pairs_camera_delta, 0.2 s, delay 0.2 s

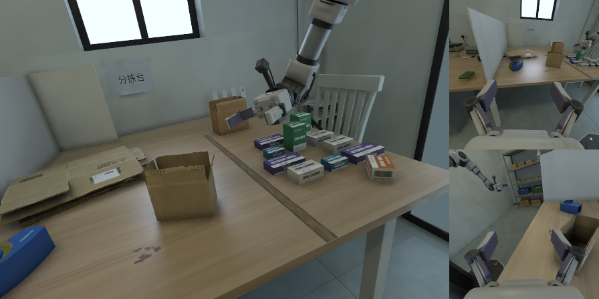R 45 -58 489, -63 47 -62, -69 2 72, 96. L -304 214 -117, -20 -28 94, 97 -20 15, 96. Camera 369, -13 -92 -38

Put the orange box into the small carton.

R: position x=+47 y=+6 z=+18 rotation rx=+5.7 ry=-16.8 rz=-2.9 | L: position x=+0 y=+0 z=+0
